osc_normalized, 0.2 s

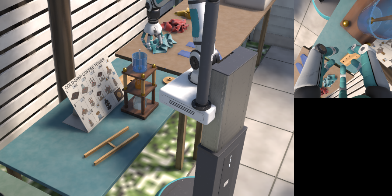R 499 -137 373, 0 1 -100, 100 -6 0, 50, tips 0 -33 147, 31 -10 146, 19 26 146, -19 27 147, -31 -10 146. Base. Camera -765 1376 1438, 53 -61 -59, -76 -66 0

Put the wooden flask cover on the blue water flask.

[0.029, -0.206, -0.205, 0.000, 0.000, 0.000, 0.37, 0.000, 0.000, 0.000, 0.000, 0.000, 0.000, 0.000, 0.000, 0.000, 0.000, 0.000, 0.000, 0.000, 0.000, 0.000, 0.000, 0.000, 0.000]
